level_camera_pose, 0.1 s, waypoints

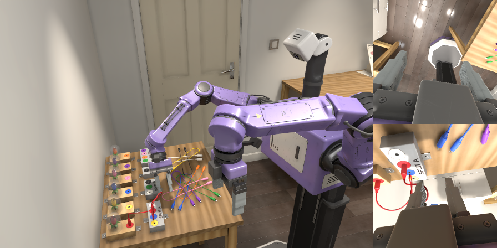R -132 774 879, 16 81 -57, 96 0 27, 36. L 77 501 534, 0 100 0, -36 0 93, 94. Base. Camera 882, -3 47 88, 100 6 0
R467694470516581443596500527036 L519625384500600500464500593094 B500500500

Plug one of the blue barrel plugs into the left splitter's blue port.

R473703475488557419599500486036
